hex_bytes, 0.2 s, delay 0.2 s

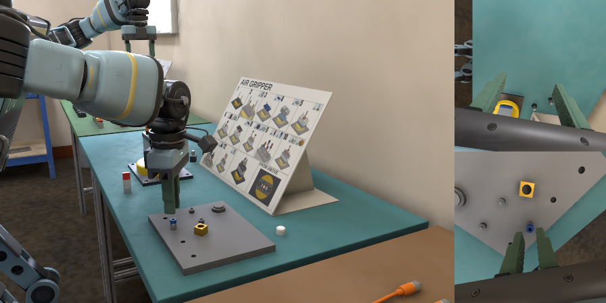R -111 313 711, 1 100 0, -17 0 -98, 18. L -304 76 1415, 1 100 0, 90 0 43, 68. Base. Camera 381, 0 28 96, 100 1 0

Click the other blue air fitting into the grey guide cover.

8018018AD800800800CA5800800800800800800624800800800
